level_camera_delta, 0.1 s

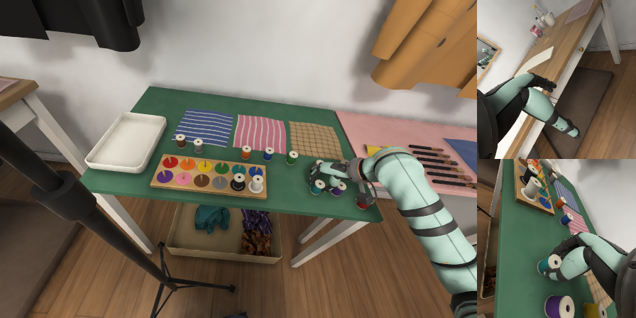R 293 454 311, 0 100 0, -66 0 75, 23, tips 12 20 105, 18 55 106, 4 55 105. L -591 319 0, 0 100 0, 90 0 -44, 81, tips 13 10 103, 18 -89 104, 3 -89 105. Base. Head -20 32. Camera 486, 8 75 65, 99 -11 0

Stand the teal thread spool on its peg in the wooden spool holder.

R500497500500500500485t501512498i499492498m500496499 L500500500 B500500500 E500501
